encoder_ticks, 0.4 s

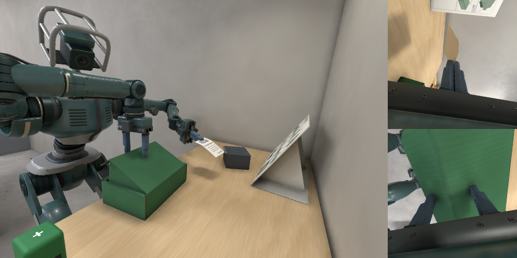R joints 109 21 -95 106 -74 87 -10, 388 -23 137, 3 0 -100, 100 8 3, 67. L joints 70 79 -87 130 -10 -29 2, 510 230 144, 91 -38 -17, 16 -6 99, 0. Torso joints 284. Base. Camera 830 -447 360, -45 86 -22, 88 47 6
3289,2282,968,3253,1204,3036,1933,67,2849,2947,1063,3528,1930,1720,2075,0,284,0,0,2048

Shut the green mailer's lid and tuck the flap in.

3281,2245,995,3097,1310,3131,1831,67,2849,2947,1063,3528,1929,1720,2076,0,284,0,0,2048
